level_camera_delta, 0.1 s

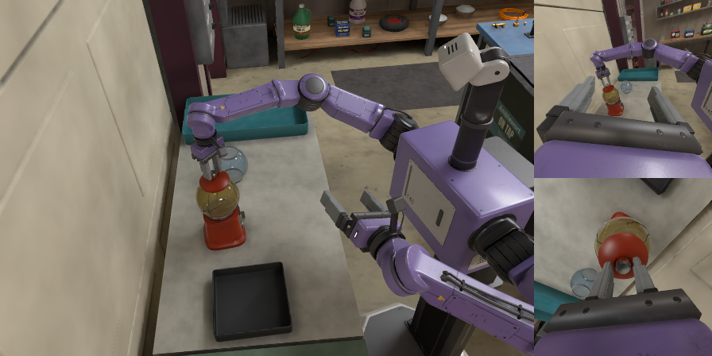R -228 918 1014, 0 100 0, -66 0 -75, 36. L 127 663 629, -39 7 92, 86 38 34, 94. Base. Camera 1222, -4 69 73, 100 6 0

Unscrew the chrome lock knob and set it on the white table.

R501501501500566500500 L500500500
